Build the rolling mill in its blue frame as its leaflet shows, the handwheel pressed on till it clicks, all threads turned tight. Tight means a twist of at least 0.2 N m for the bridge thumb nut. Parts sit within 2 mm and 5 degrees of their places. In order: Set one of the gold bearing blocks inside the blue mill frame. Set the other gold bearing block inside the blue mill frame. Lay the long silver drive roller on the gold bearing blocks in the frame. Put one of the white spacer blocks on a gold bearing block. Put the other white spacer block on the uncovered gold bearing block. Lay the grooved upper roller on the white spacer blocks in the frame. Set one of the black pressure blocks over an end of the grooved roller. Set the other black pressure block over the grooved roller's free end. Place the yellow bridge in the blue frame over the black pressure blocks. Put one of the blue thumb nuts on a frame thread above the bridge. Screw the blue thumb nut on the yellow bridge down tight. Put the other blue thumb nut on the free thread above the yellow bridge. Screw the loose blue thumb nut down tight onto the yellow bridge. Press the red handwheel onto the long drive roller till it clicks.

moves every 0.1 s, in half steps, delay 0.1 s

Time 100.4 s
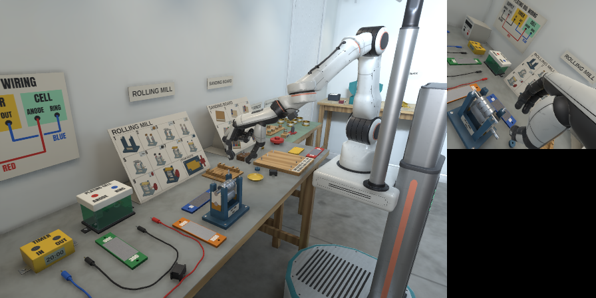C520 R517588469479598504404479518038t521537677i533596678m509597678r486557594l470556584e640492519

R536510556499464496500
R534510553499466496500
R527508546500472497500
R522508537500476497500
R517508528500480497500
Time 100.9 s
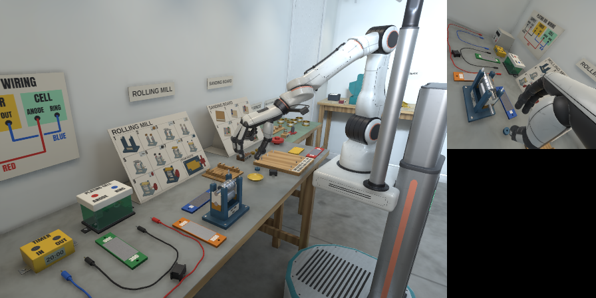C520 R526591482482598498403482487038t521537677i533596678m509597678r486557594l470556584e655490530

R513504523500484497500
R513504521500488497500
R512504519501488499500
R512504519501490499500
R510504518500490497500
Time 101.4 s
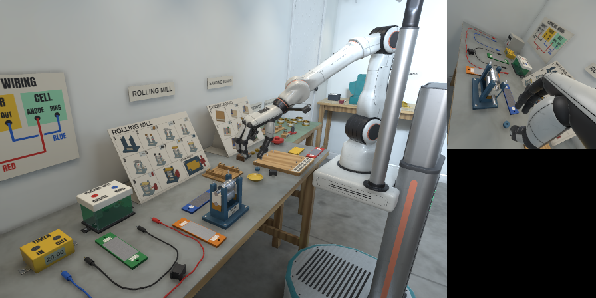C520 R530593487484599496405483473038t521537677i533596678m509597678r486557594l470556584e659490531

R512504519500488497500
R512504519501486499500
R514506522501486499500
R516506524500484497500
R518508529500480497500
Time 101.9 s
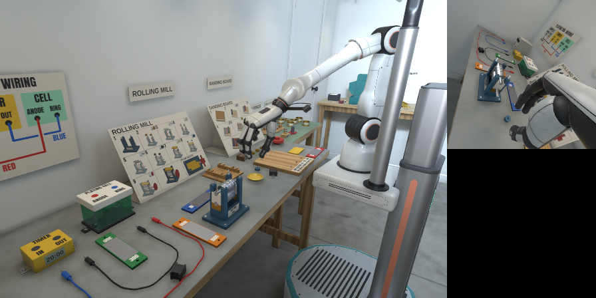C520 R533595492486599495409485462038t521537677i533596678m509597678r486557594l470556584e661490530

R522510534501476499500
R525514540501470499500
R528518547502466496500
R531520550503464495500
R532520552503462495500
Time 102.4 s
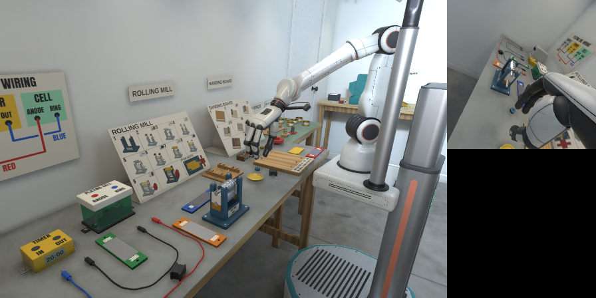C520 R540598502489599492422487439039t521537677i533596678m509597678r486557594l470556584e661490529

R534520553503462495500
R535524555503462495500
R536526556506462495500
R538528557506462495500
R538530557505462493500
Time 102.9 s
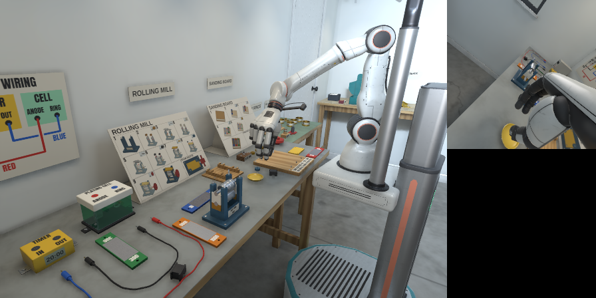C520 R549604516493599492449490415039t521537677i533596678m509597678r486557594l470556584e652490529

R538534557506462495500
R538538555506464495500
R533538549506468495500
R525538537506476495500
R517532522504484496500
